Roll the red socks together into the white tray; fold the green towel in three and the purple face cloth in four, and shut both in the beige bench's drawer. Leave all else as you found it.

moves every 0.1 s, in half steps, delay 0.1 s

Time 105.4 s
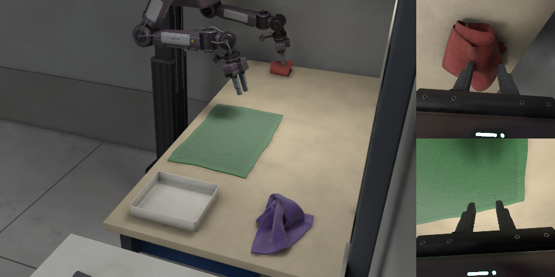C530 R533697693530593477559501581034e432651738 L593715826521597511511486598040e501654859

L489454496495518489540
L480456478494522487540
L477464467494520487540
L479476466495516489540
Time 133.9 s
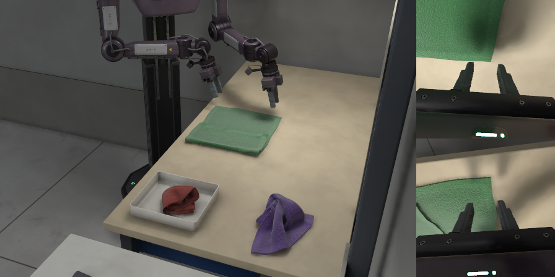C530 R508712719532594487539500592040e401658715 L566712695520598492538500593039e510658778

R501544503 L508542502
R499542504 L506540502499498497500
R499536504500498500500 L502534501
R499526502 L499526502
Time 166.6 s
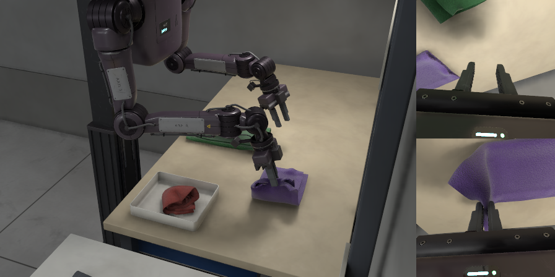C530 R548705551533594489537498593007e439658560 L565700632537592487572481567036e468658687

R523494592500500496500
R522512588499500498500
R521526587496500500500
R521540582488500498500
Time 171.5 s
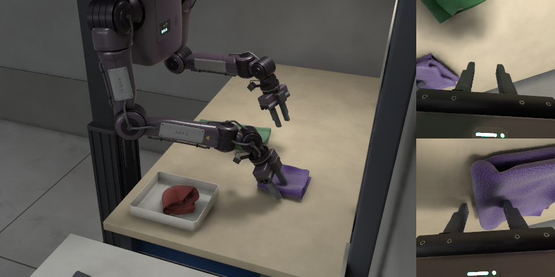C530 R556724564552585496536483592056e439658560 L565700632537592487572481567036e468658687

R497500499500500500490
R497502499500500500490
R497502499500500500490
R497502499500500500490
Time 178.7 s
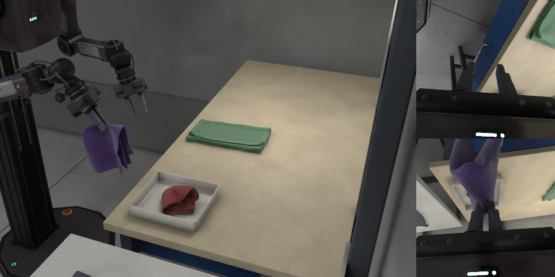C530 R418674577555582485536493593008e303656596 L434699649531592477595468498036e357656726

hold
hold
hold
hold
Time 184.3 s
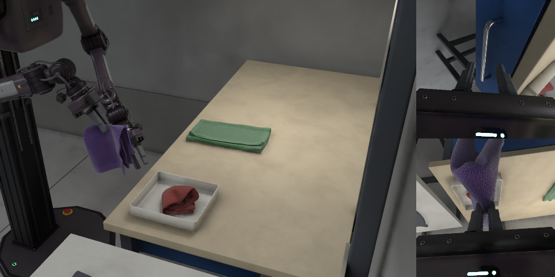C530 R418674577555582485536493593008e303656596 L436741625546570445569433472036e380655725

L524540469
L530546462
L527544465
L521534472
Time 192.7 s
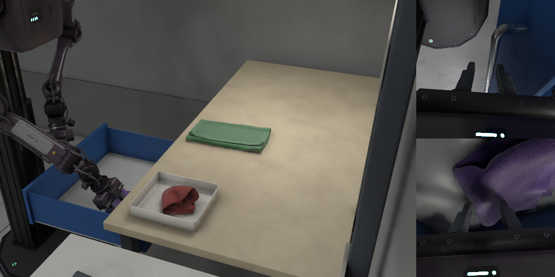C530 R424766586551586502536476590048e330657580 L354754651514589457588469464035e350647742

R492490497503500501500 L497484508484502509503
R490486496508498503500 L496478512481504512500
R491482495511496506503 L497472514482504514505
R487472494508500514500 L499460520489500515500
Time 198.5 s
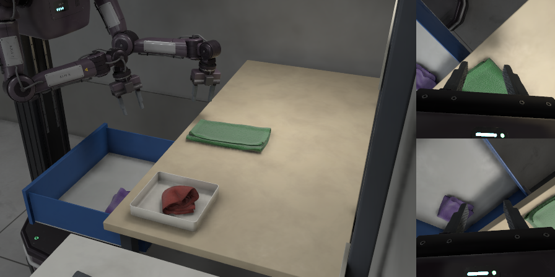C530 R427704667523597488585486550060e338657620 L492704691485599500593514535059e413653717

B500559468
B500557469
B500554471
B500550473
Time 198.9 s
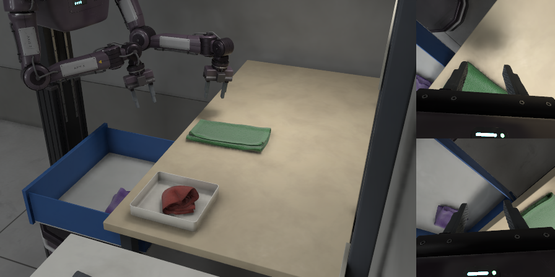C530 R437704681522597486590486542060e345657643 L504705699485599502596514525059e429653733

B500546476
B499540479
B499533483
B500525486
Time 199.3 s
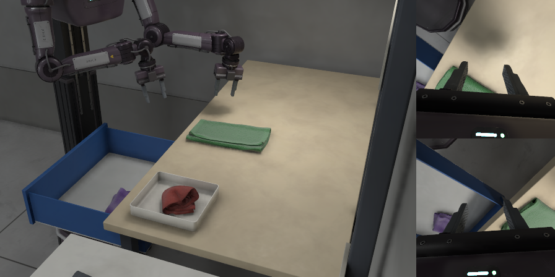C530 R446704691520597484593486535060e351657661 L514705704485599503597515518059e442653744

B500517490
B500509495
B501505496
B505510489
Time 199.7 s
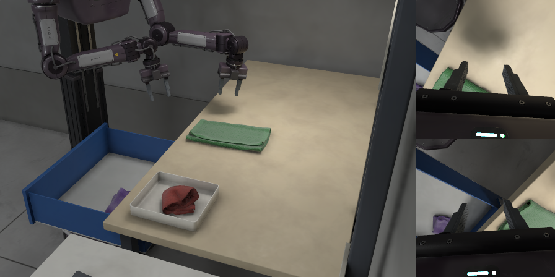C530 R449704694520597484593486533060e354657668 L518705705485599503598515516059e448653748

B512520476
B519531464
L510504504500500500500 B524540454
B528547446
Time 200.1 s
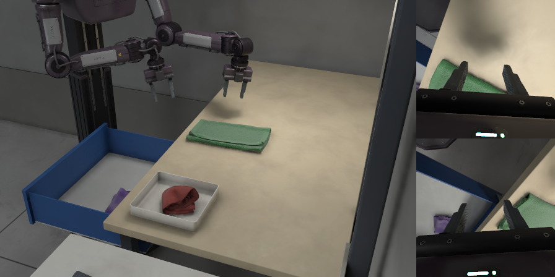C530 R455703691519597483596485525060e358657672 L524704697486599505599514508059e457653745

B532551440
B534553437
B534553436
B532551438
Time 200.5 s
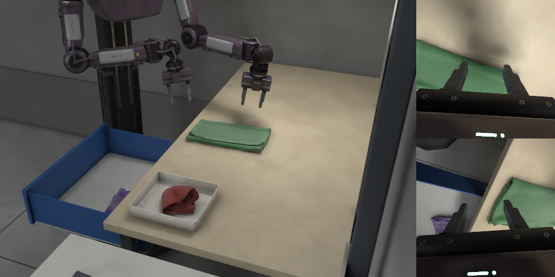C530 R472704684515597479599486507060e372657682 L541704676487599507598514489059e482653737

L495498501 B530547443
B526542450
B521534459
B515525470
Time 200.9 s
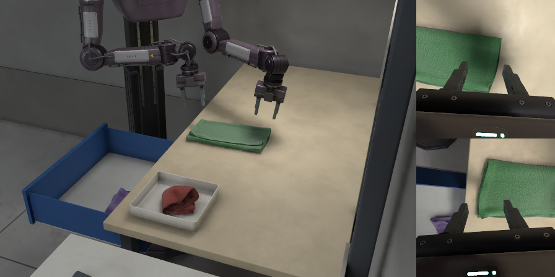C530 R485704674511597477599486490060e386657690 L552705655488599509595514473059e504653725

B509515482
hold
hold
hold
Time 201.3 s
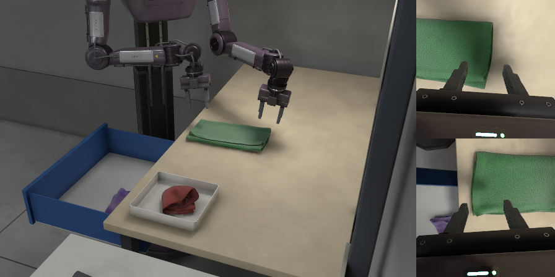C530 R487704671510597477598486486060e391657692 L554705649489599510594514469059e511653719

hold
hold
hold
hold
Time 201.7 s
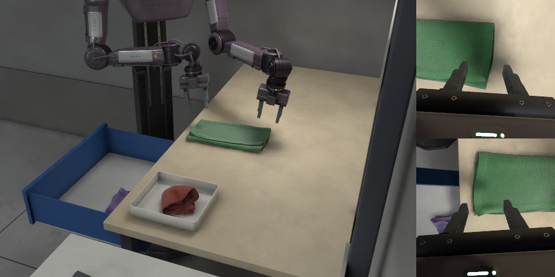C530 R487704671510597476598486486060e391657692 L553705649489599510594514469059e511653719

hold
hold
hold
R494524493504498500500 L493524495493498502500
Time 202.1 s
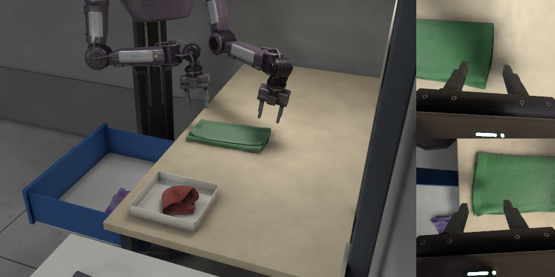C530 R487703671510597476598486486060e391657692 L553704649489599510594514469059e511653719

R488550487509498499500 L486548491485496505500
R486562486511498498500 L485560490483496506500
R487562489511498498500 L485558490482498504500
R488558491510498497500 L488556493486498503500
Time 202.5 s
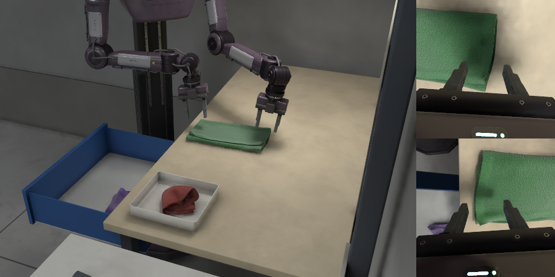C530 R485714668511598483598486486060e391658697 L551715647485599499594514469059e510654721

R494552493507498498500 L493550497488498504500
R497538497 L497536497
R498524499500500500477 L496524500498500499477
R508512496 L488510504
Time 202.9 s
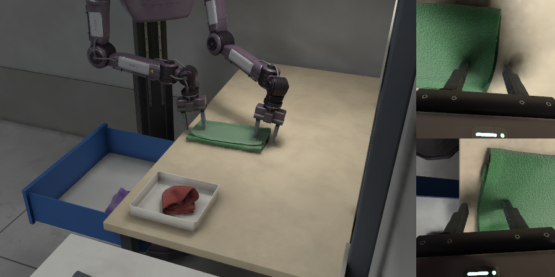C530 R484725667512599488598486486060e392659702 L550725646483598492594514469059e509655723

R517504494500500500460 L478504509500500500460
R524502494500500500460 L471504510500500500460
R520504492500500500490 L472506511500500500460
R510504495500500500490 L480506508
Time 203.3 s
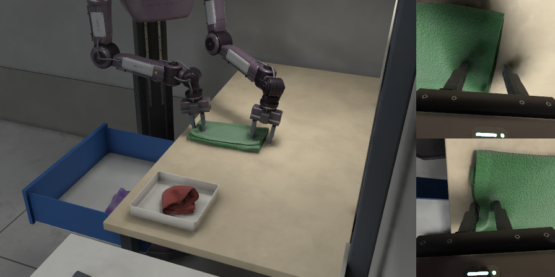C530 R489726666513598488598486487020e396659700 L546726647484598492594513470059e508655725

R501506498500500500496 L487504506501500503460
L495504502502500501490
R500504500500500500490 L500506500500500500490
R497506501501500503493 L501506503500500500490
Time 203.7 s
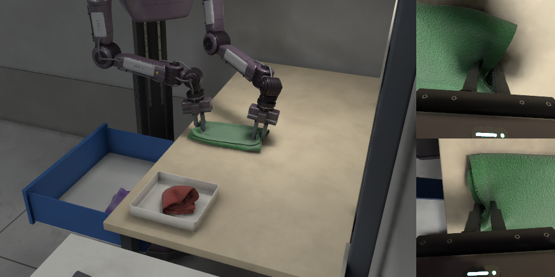C530 R490725665513598488598485487014e398659700 L544726648483598492594514469021e506656726

R497506501501500503493 L499506502500500500490
R497506501499500502493 L497508503500500500490
L499508504501498498493
R495506502500502500495 L499508504501500498493
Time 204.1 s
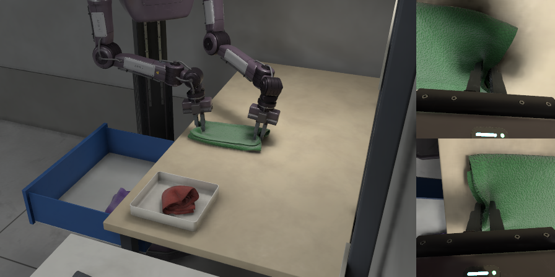C530 R490725665513598488598486487011e398659700 L544725648483598492594514469013e506656725

R495506502502502501495 L499508504500500500493
R497508501501500503495
R497508503 L500510504500500500495
L500510504500500500495
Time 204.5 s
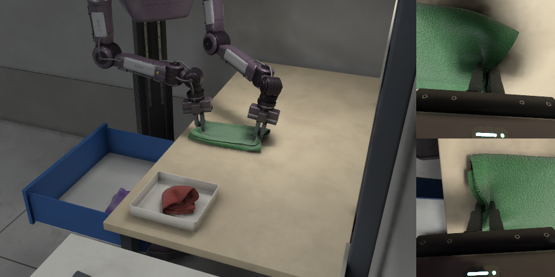C530 R490725665513598488598486487010e398659700 L544725647483598492594514470008e506656726

hold
hold
R497492501501496498500 L496494505498494495500
R498474499500490494500 L493478506493490491500
R496464500499488491500 L493466508490488486500
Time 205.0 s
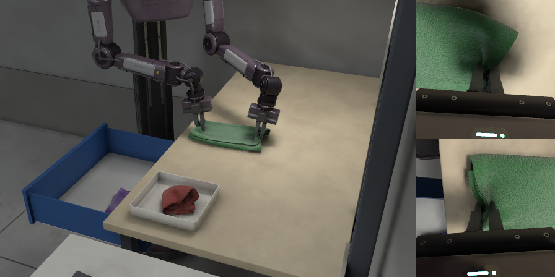C530 R490724665514598488598485488009e397659700 L544725648484598491595512471007e505656727

R493458502497488490500 L490458509488484481500
R491456501493486489500 L486454510485484477500
R488454498492484488500 L481454510481482476500
R481454495491482490500 L476452512481480478500
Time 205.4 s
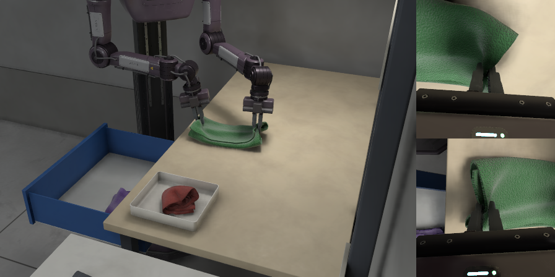C530 R489716665522597488597478498009e393659703 L542716649499598481598497481007e501659740

R472452494488480491500 L468452518481478482500
R456454492486476493500 L453454527483474494500
R441458491484474496500 L440458535483472504500
R433466490485474501500e447488516 L433464537487470512500
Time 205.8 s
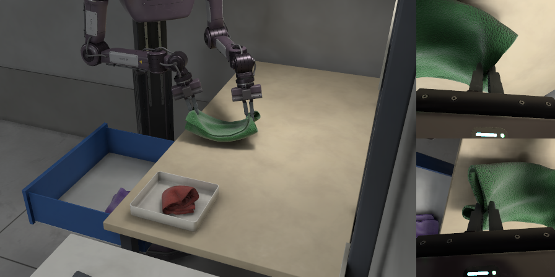C530 R483706663531594484595472515009e383658707 L535706653515594469599484499007e505659758

R430474489485474505500 L432472539490472515500
R428480488486476508500 L429480542492474516500
R430482489486478508500 L424484542494476517500
R431484489488480510500 L424484544495478519500
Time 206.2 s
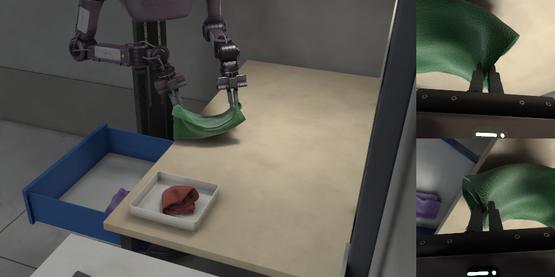C530 R468699660532593479590477536009e372655711 L520700661512592464598495520007e504656771

R433486490489482511500 L424486542496480522500
R437490491490488509500 L426490539499486519500
R443492492493494508500 L431492536501494515500
R456494492 L445494528500498511500
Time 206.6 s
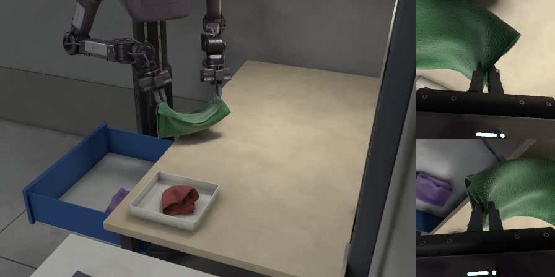C530 R453696658528593475586487549009e364652717 L503697670504593462594509534007e505652781

R467494496499500504500 L460494521502500507500
R484496498 L478496513
hold
L499500502499498502500
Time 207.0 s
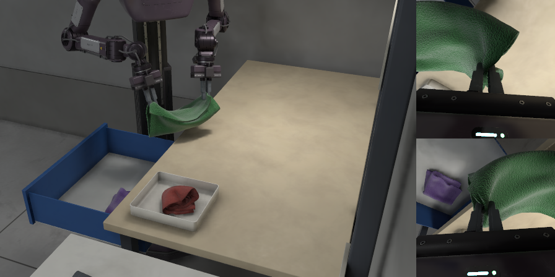C530 R446695657526593474586490550009e363650722 L494696675500593463593514534007e509650783

hold
hold
hold
hold
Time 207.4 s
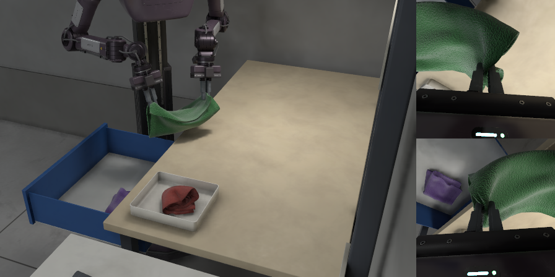C530 R446695656526593474586490550009e363650722 L494696675500593463593514535007e508650784

hold
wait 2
L499498502 B500499501
B497494507
B491485518
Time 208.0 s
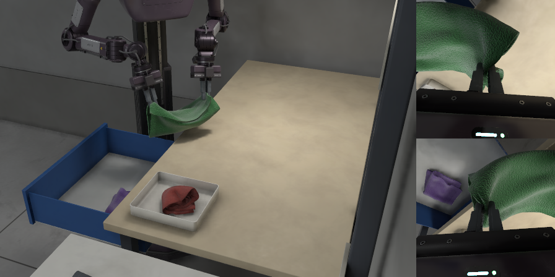C530 R446695656526593474586490550009e363650722 L494696675500593463593514535007e508650784

B485474531
R490498504 B481463542
B477454552
L494498499 B474448559
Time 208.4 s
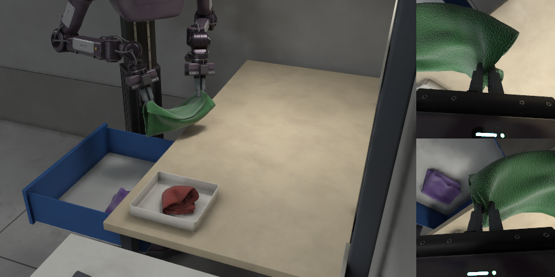C530 R441695659528593477580491559009e352650717 L487696683503593463588515544007e493650791

B473445563
B472443565
B473444564
B475448560
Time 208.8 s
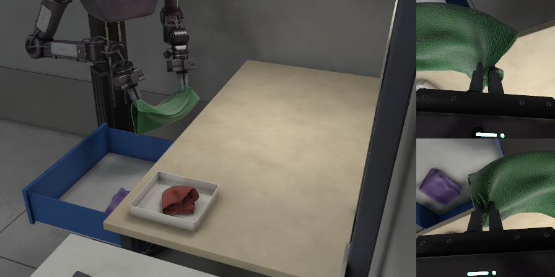C530 R430695662532593483567490573009e333650702 L470696694510593464578515561007e455650801

B477453554
B480461546
B484470536
B489480523
